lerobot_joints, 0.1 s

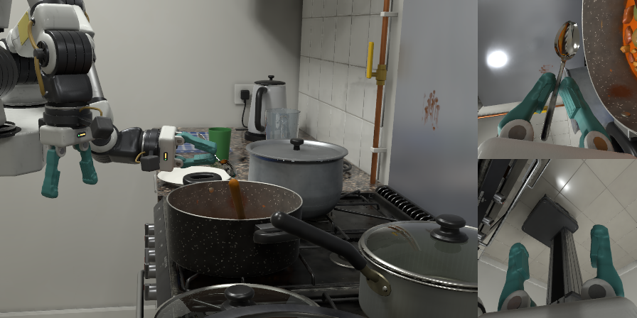R joints 13 7 -39 135 6 40 -22, 240 -402 177, 0 0 -100, -57 -82 0, 72. L joints -61 57 1 88 60 -66 -142, 467 -249 188, 99 -15 -8, -2 38 -92, 5. Torso joints 784. Camera 357 -1271 411, 16 96 -22, 99 -15 2
{"right_j1.pos": 12.9, "right_j2.pos": 6.5, "right_j3.pos": -39.0, "right_j4.pos": 135.1, "right_j5.pos": 6.3, "right_j6.pos": 40.2, "right_j7.pos": -21.6, "right_grip.pos": 100, "left_j1.pos": -60.5, "left_j2.pos": 56.9, "left_j3.pos": 1.2, "left_j4.pos": 88.4, "left_j5.pos": 59.6, "left_j6.pos": -66.4, "left_j7.pos": -142.1, "left_grip.pos": 7, "t1.pos": 783.9}

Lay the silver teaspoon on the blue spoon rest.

{"right_j1.pos": 12.9, "right_j2.pos": 6.5, "right_j3.pos": -39.0, "right_j4.pos": 135.1, "right_j5.pos": 6.3, "right_j6.pos": 40.2, "right_j7.pos": -21.6, "right_grip.pos": 100, "left_j1.pos": -61.8, "left_j2.pos": 58.1, "left_j3.pos": -1.2, "left_j4.pos": 89.2, "left_j5.pos": 55.5, "left_j6.pos": -68.6, "left_j7.pos": -142.2, "left_grip.pos": 0, "t1.pos": 783.9}
